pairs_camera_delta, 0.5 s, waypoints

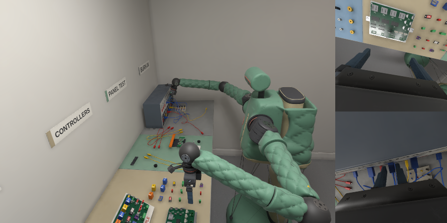R 17 -129 2288, -33 82 46, 21 -41 89, 25. L 111 361 976, 10 91 40, 20 -41 89, 110. Base. Camera 987, -10 -91 -40

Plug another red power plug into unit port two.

R: position x=+21 y=-21 z=-25 rotation rx=+0.2 ry=+2.7 rz=+1.1 grip=-1 | L: position x=+0 y=+0 z=+0 | base forward=+0 left=+0 turn_left=+0.0
